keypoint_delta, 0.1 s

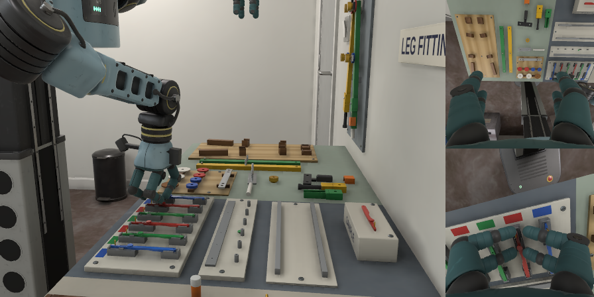R -142 303 819, -8 100 3, 36 0 93, 8, tips 19 -12 109, 19 12 109, -19 12 109, -19 -12 109. L 60 -93 1084, 0 100 0, -13 0 -99, 112, tips 19 66 131, 19 -66 131, -19 -66 131, -19 66 131. Base. Camera 316, 0 23 97, 100 1 0

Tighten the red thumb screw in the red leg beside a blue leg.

R499500494517501485482501487t500500500i500500499m500500500r500500500 L500500500499500500499500500 B500500500
